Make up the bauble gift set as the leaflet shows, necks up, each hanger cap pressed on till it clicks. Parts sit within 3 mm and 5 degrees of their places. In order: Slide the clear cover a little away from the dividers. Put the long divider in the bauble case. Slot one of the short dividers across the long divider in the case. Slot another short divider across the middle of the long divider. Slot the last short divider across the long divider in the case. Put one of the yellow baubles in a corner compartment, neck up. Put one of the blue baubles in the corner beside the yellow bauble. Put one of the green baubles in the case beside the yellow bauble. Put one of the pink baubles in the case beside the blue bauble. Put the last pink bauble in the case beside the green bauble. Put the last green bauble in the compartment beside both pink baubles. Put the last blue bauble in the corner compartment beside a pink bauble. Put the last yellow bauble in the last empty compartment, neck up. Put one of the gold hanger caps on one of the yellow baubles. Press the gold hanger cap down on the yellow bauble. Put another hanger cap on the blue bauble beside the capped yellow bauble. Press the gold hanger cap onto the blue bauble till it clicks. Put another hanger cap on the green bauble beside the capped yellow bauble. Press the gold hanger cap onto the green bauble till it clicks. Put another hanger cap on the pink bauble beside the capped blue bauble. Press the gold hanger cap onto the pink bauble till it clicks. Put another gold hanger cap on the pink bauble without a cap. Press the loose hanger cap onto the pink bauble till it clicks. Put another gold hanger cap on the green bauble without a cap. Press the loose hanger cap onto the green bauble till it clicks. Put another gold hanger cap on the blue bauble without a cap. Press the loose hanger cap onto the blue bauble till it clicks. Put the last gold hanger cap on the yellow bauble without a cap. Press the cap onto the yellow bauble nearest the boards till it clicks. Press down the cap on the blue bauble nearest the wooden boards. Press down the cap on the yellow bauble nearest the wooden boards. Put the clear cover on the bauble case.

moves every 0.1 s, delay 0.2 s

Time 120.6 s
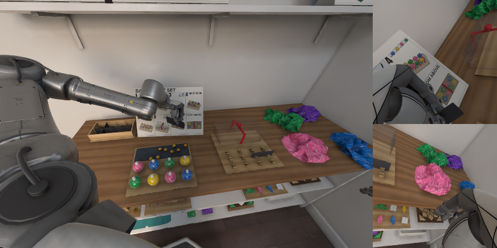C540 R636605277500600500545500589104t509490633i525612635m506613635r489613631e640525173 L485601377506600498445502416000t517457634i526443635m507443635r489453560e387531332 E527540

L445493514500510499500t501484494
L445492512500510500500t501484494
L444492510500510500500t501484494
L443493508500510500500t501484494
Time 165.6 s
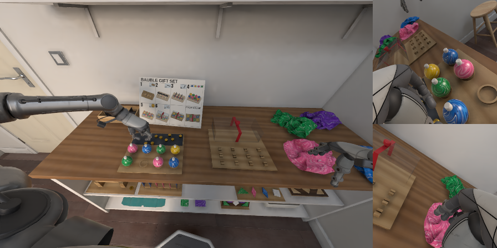C543 R621604308500600500524500597104t509490633i525612635m506613635r489613631e649525208 L444622354501600501401500511012t516469622i518429623m507453580r489456571e362541300 E514542

hold
L500500499
hold
hold
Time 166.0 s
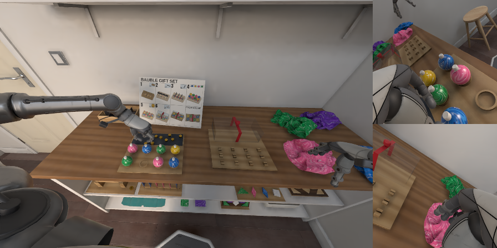C543 R622604308500600500524500597104t509490633i525612635m506613635r489613631e649524208 L446622352500600500401500516012t516469622i518429623m507453580r489456571e363542302 E514542

hold
L499499499
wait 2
L501505496
L502512493500501500500t500498500i500501500
L501515494t501495500i501505500
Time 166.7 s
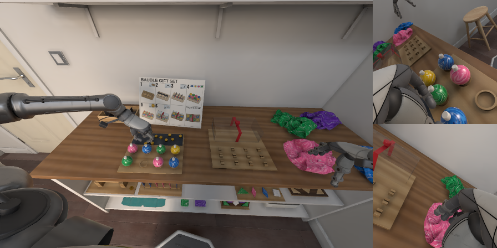C543 R622604308500600500524500597104t509490633i525612635m506613635r489613631e649524208 L446623352501600500401501516012t516469622i518429623m507453580r489456571e363542302 E514542

L500514497t501495500
Lt501494500i501505500
L500502499t501495500i500505500
Lt501495500i500505500
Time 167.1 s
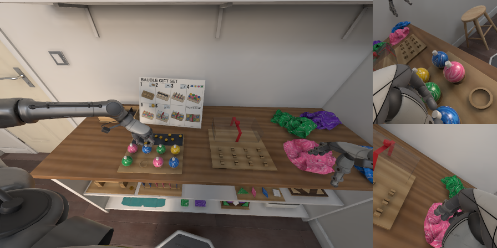C543 R622604308500600500524500597104t509490633i525612635m506613635r489613631e649524208 L446629350501600499401501517005t517465623i519433624m507453580r489456571e363545303 E514542

Lt501494500i500505500
L499499500t500498499i500501499
L499493500501498501500t501495498i501504498m500500499r500500499
L498484500501496501500t501493497i502507496m500500497r500500497
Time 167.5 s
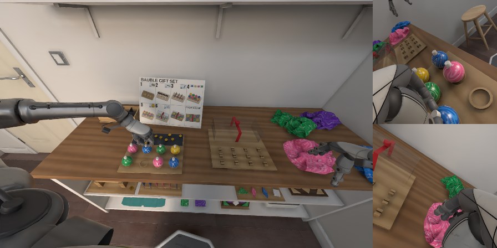C543 R622604308500600500524500597104t509490633i525612635m506613635r489613631e649525208 L446629350501600500401501517001t518462623i518436625m507453580r489456571e363545303 E514542

L495476502500491500500t501492497i502508496m500500496
L490473506500486499500t500492497i501509496r500500497
L482475513500482499500t501492497m500500497r500500497
L476481518500481500500t501492498i501508497m500500497r500500497
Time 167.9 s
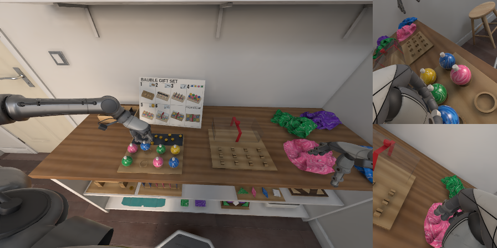C543 R622604308500600500524500597104t509490633i525612635m506613635r489613631e649524207 L445621351500600500400500507000t518461622i519436623m507453576r489456568e362541300 E514542

L471488523500481500500t500492497m500500497r500500497
L467493526500481500500t500492498m500500497r500499497
L464496528500481500500
L462498529500481500500t500492497m500500497r500499497
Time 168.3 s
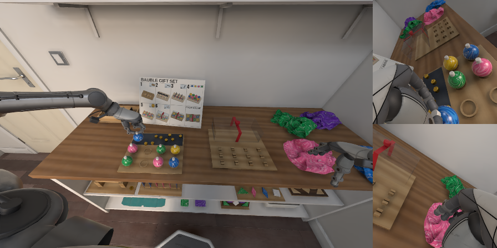C543 R622604308500600500524500597104t509490633i525612635m506613635r489613631e649525208 L432614362500600500403500475000t518461622i519437624m507453572r489456564e359534292 E514542

L462499529501481500500
L462498529501481501500t500492497m500499497r500499498
L462498529500481501500
L463499529501480501500
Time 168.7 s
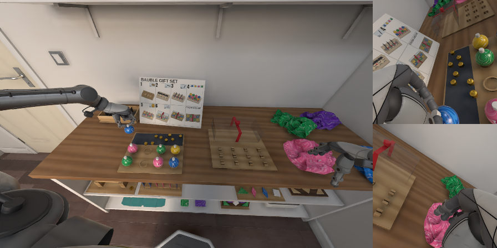C543 R622604308500600500524500597104t509490633i525612635m506613635r489613631e649525208 L418614373501600500412501452000t518460622i519437624m507453570r489455561e358533290 E514542

L462499529501480501500e502501505
L462499529501481500500
L463498530501481500500
L463499530501481501500
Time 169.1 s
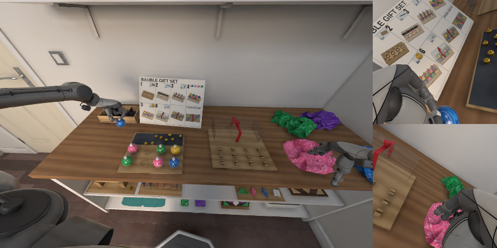C543 R622604308500600500524500597104t509490633i525612635m506613635r489613631e650524208 L401613386501600499430500428000t518460622i519437624m507452568r489454561e358534290 E514542

L462498530501481501500
L462498529501481501500
L463498529501480501500
L464499530501480501500
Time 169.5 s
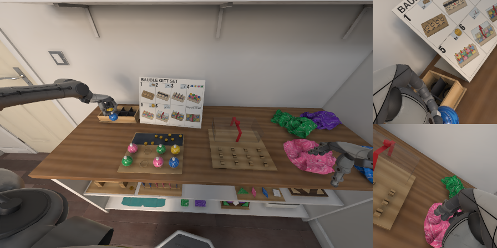C543 R622603308500600500524500597104t509490633i525612635m506613635r489613631e650524207 L385613399501600500453500412000t518460622i519437624m507452568r489454561e360537294 E514542

L464499530500481501500e511512520
L464500529500481501500e514510523
L467502526501481502500
L472504522501483502500
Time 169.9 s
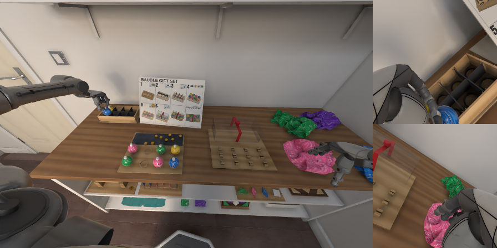C543 R622604308500600500524500597104t509490633i525612635m506613635r489613631e650525207 L369613412502600499481499402000t518460622i519437624m507452568r489454561e363542301 E514542

L481506515501487501500
L491507508501491501500
L497504503
hold
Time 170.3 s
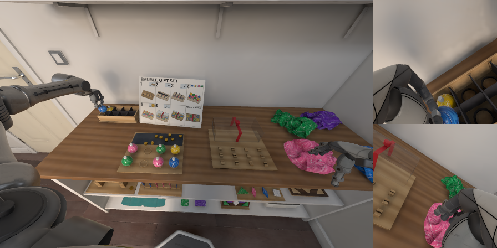C543 R622603307500600500524500597104t509490633i525612635m506613635r489613631e649524207 L358615421502600500503500400000t518460622i519437624m507452568r489454561e368546309 E514542

hold
hold
L500506498502499499500
L499514497503499498500
